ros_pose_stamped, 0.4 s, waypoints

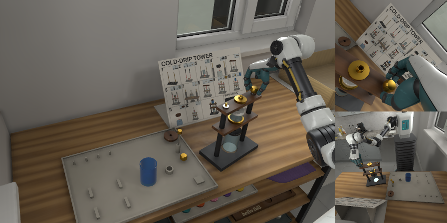R 582 -498 272, -1 -1 -100, 99 10 -1, 28, tips 19 25 124, 24 69 126, 6 68 125, -10 43 56, -22 42 51. Base. Camera 12 274 825, 66 -45 -60, -54 -84 4
pose: {position: {x: 0.5821, y: -0.4979, z: 0.2722}, orientation: {x: -0.670, y: -0.743, z: 0.005, w: 0.002}}
gripper: {position: 0.0284}
thumb: {thumb_x: 0.0186, thumb_y: 0.0251, thumb_z: 0.1244}
index: {index_x: 0.0239, index_y: 0.0694, index_z: 0.1258}
middle: {middle_x: 0.0057, middle_y: 0.0676, middle_z: 0.1250}
ring: {ring_x: -0.0100, ring_y: 0.0425, ring_z: 0.0560}
little: {little_x: -0.0222, little_y: 0.0420, little_z: 0.0509}
base: {forward: 0.0000, left: 0.0000, turn_left: 0.000}

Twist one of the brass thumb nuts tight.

pose: {position: {x: 0.5826, y: -0.4981, z: 0.2732}, orientation: {x: -0.494, y: -0.870, z: 0.002, w: 0.002}}
gripper: {position: 0.0348}
thumb: {thumb_x: 0.0156, thumb_y: 0.0221, thumb_z: 0.1244}
index: {index_x: 0.0240, index_y: 0.0711, index_z: 0.1257}
middle: {middle_x: 0.0067, middle_y: 0.0716, middle_z: 0.1250}
ring: {ring_x: -0.0099, ring_y: 0.0401, ring_z: 0.0651}
little: {little_x: -0.0215, little_y: 0.0396, little_z: 0.0560}
base: {forward: -0.0001, left: 0.0000, turn_left: 0.000}
